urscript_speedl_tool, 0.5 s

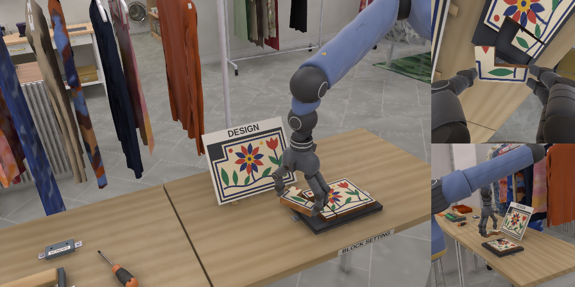R 195 677 865, 0 100 0, 74 1 -67, 101, tips 0 -63 177, 15 61 178, -15 61 178. Base. Camera 764, -4 48 88, 100 8 0

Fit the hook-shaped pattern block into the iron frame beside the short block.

speedl(in_tool([0.062, 0.034, 0.028, 0.00, 0.00, 0.78]), a=5)
rq_move(111)
set_thumb([0.000, 0.000, 0.000])
set_index([0.000, 0.000, 0.000])
set_middle([0.000, 0.000, 0.000])
set_base([0.000, 0.000, 0.000])
